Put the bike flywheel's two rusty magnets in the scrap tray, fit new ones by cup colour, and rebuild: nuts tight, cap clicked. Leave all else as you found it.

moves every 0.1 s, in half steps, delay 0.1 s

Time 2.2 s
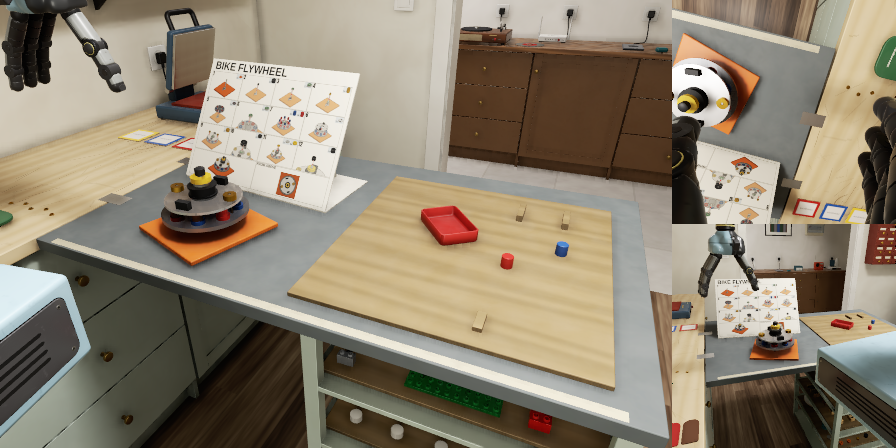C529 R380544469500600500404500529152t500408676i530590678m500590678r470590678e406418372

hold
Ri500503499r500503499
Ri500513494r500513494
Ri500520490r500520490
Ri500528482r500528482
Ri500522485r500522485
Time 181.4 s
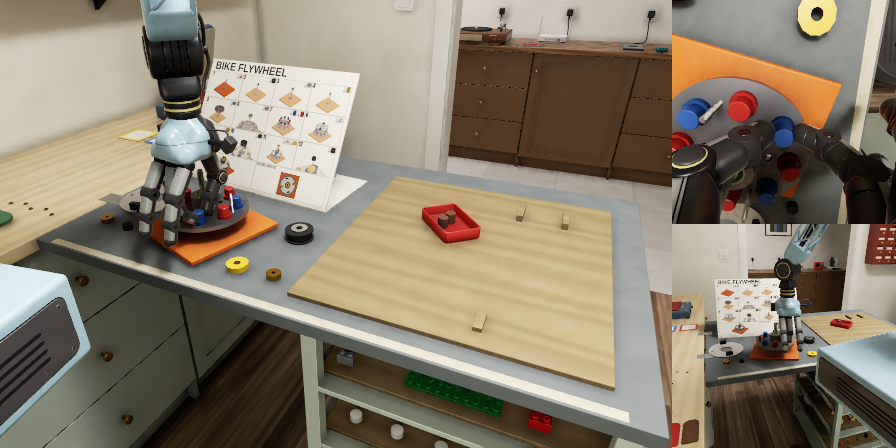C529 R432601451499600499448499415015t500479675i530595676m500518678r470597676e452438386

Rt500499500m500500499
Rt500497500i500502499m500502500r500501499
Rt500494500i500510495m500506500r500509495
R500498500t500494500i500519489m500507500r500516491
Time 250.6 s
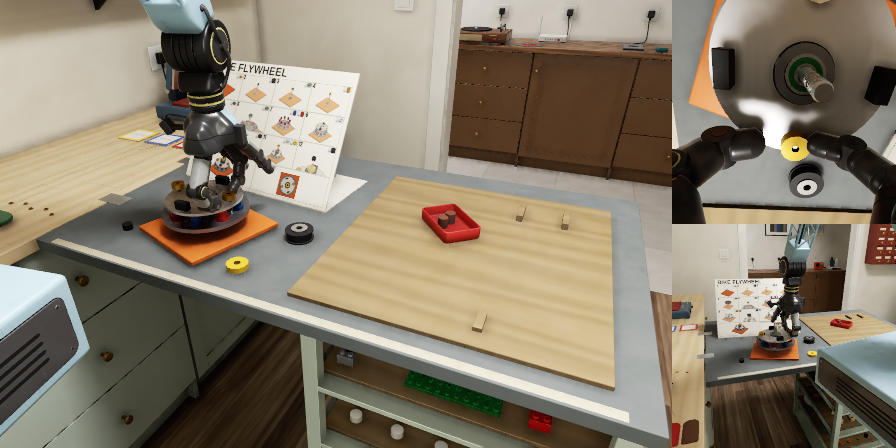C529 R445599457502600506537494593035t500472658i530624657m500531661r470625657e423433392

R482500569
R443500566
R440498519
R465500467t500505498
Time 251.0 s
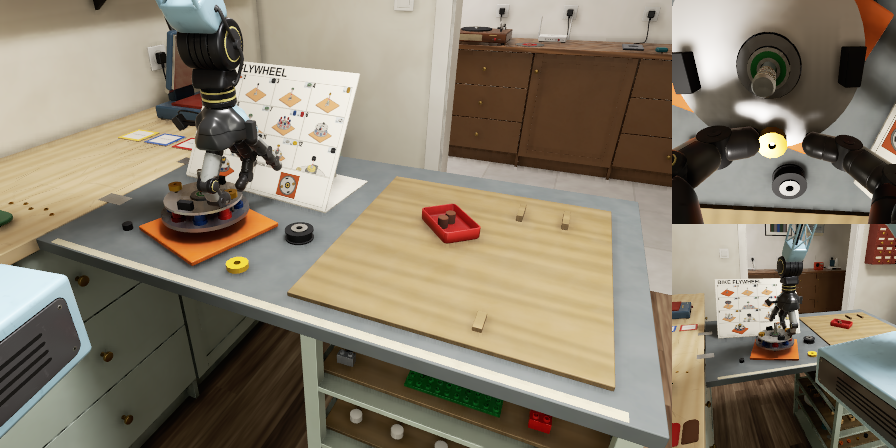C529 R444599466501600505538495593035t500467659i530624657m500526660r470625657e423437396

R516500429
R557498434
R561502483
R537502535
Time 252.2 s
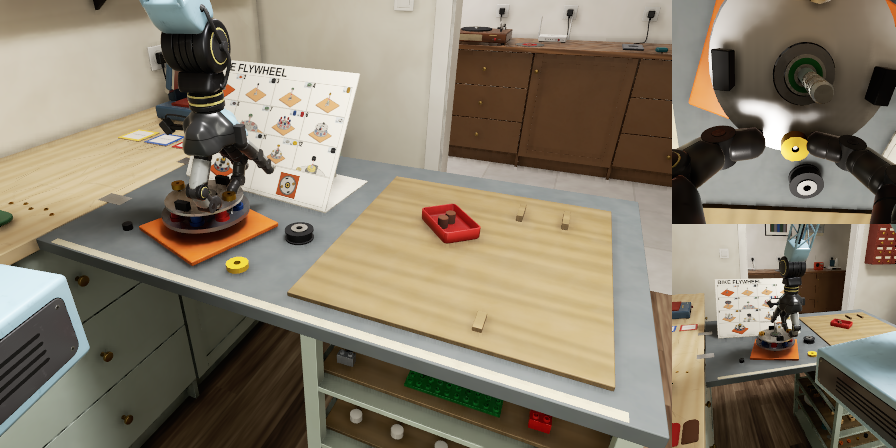C529 R445599457502600506537494593036t500472658i530624657m500531661r470625657e424433392

R484500571
R443500566
R439498520
R465500467t500505498
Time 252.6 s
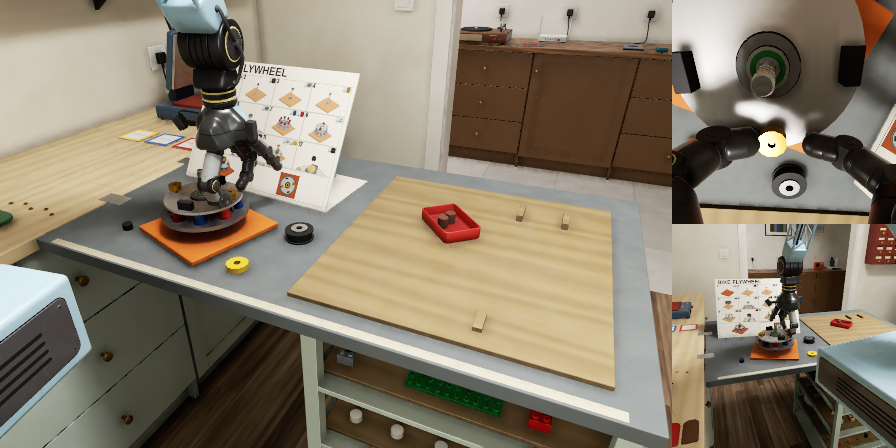C529 R444599466501600504538495593036t500467659i530624657m500526660r470625657e423437396

R516500429
R556498433
R560500484
R535502536
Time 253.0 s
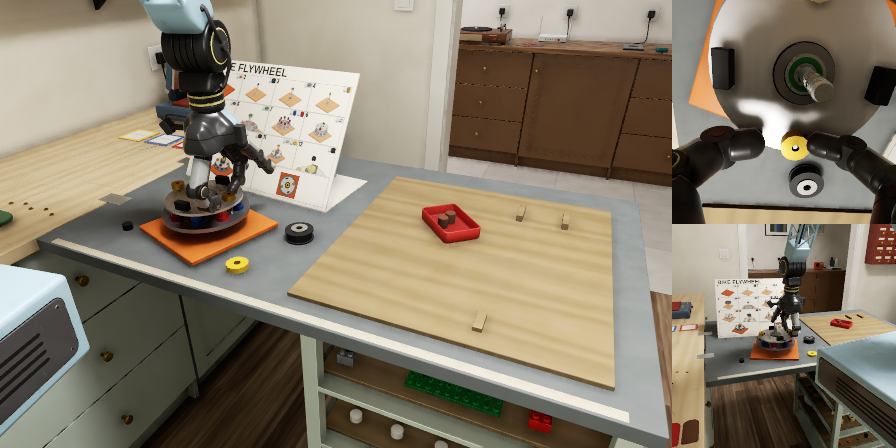C529 R445599457502600506537494593036t500472658i530624657m500531661r470625657e424433392

R485500570
R443500566
R440498519t500501500
R465498467t500505499
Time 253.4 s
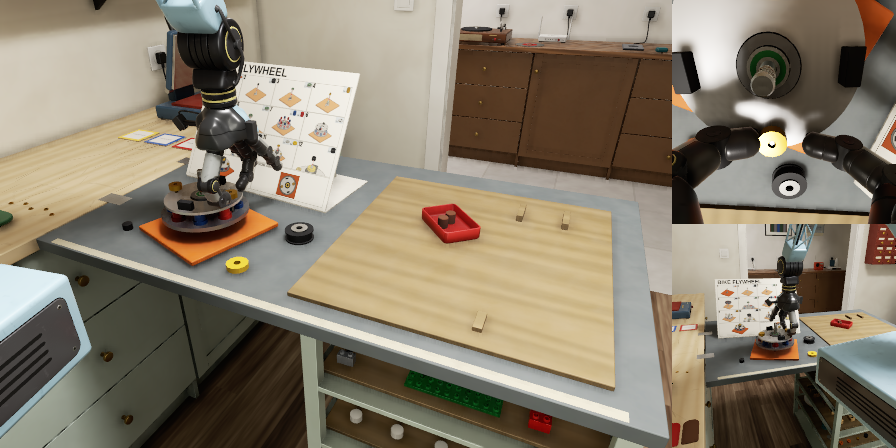C529 R444600466501600505538495593035t500467659i530624657m500526660r470625657e423437396

R516500429
R557498434t500501500
R561502483
R537502535
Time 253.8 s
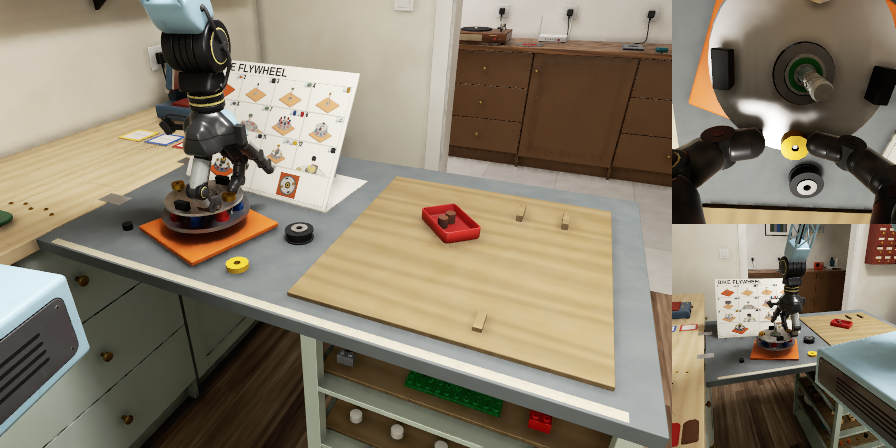C529 R445599457502600506537494593036t500472658i530624657m500531661r470625657e424433392

R482500569
R443500566
R439498520
R465500467t500505498
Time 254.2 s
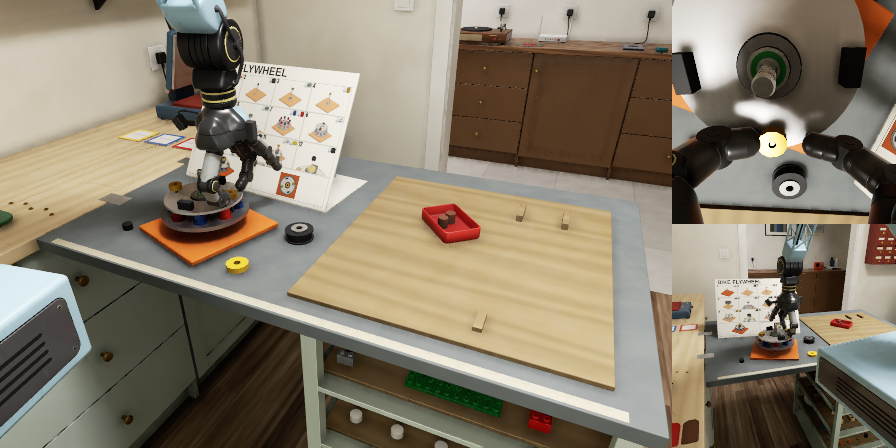C529 R444599466501600505538495593035t500467659i530624657m500526660r470625657e423437396

R516500429
R557498434t500501500
R561500483
R537500535
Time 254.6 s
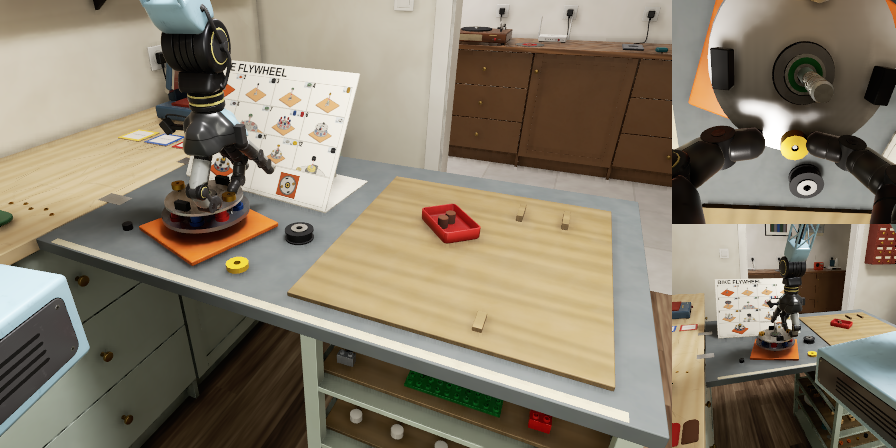C529 R445599457502600506537494593036t500472658i530624657m500531661r470625657e424433392

R482500569
R444502567
R445498525
R473498481t500505498
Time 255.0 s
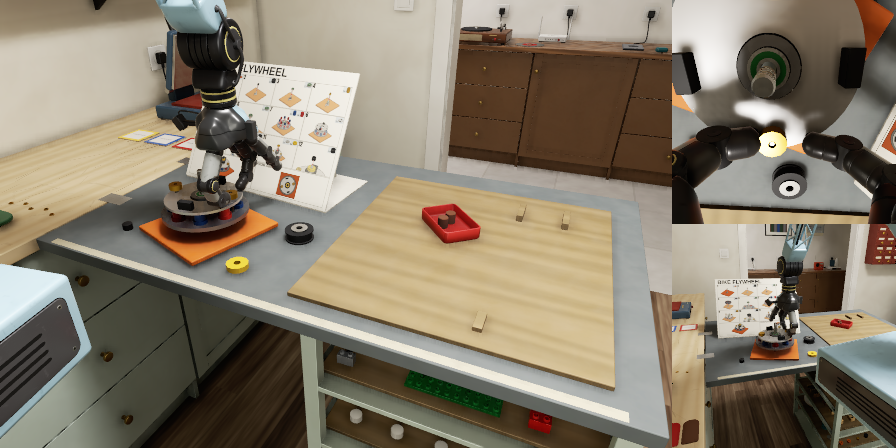C529 R444600466501600504538495593035t500467659i530624657m500526660r470625657e423437396

R509500461
R528498474
R522500492
hold
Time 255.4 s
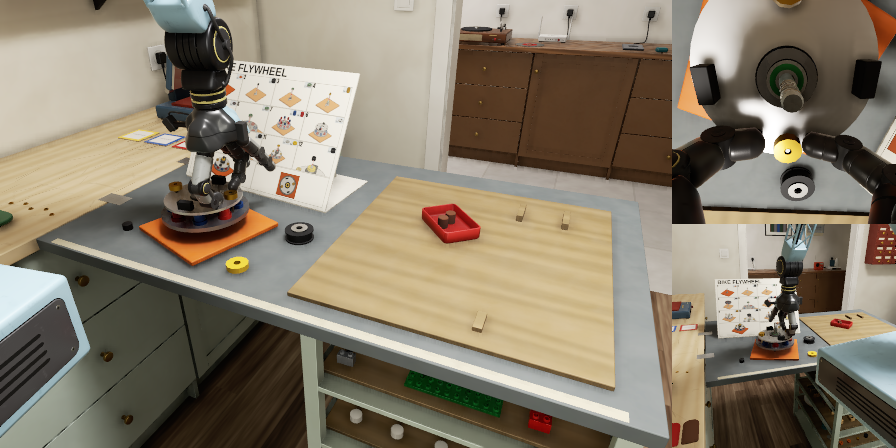C529 R443599462502600505538494592031t500472658i530624657m500526660r470625657e423435394

hold
hold
R487500506
R474500509
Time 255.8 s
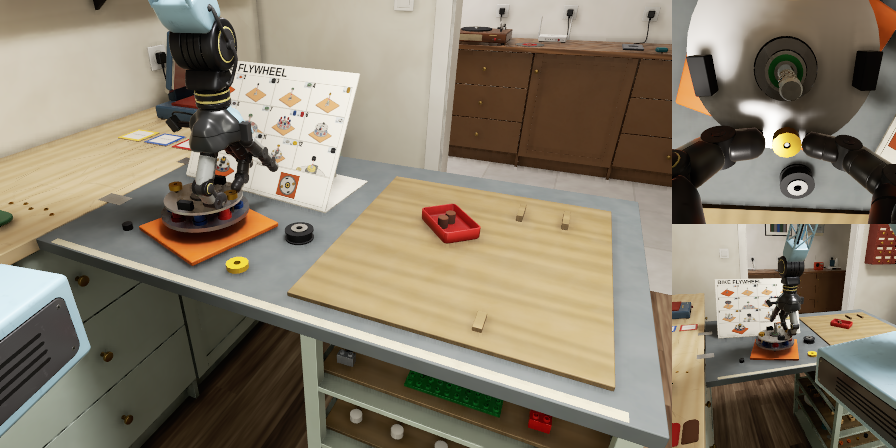C529 R444599462502600505538495593031t500472658i530624657m500526660r470625657e424435394

R469500503
R481500490
R523500462
R557500447
